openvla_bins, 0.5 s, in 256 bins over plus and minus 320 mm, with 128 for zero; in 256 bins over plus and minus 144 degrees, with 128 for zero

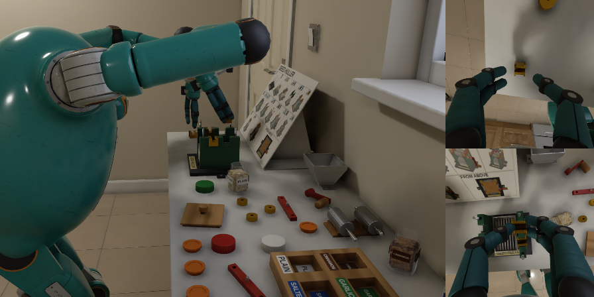R 10 -95 1218, 46 83 32, 10 31 -94, 15, tips 0 -16 144, 12 16 146, -12 16 145. L -110 -99 1572, -2 95 31, 26 31 -91, 44, tips 0 31 146, 12 -30 146, -12 -30 146. Base. Camera 1284, 2 -95 -32

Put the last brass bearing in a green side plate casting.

128 139 132 128 127 128 2 128 128 128 128 128 128 128 128 128 128 128 128 128 128 128 89 128 128 128 128 128 128 128 128 128 128 128 128
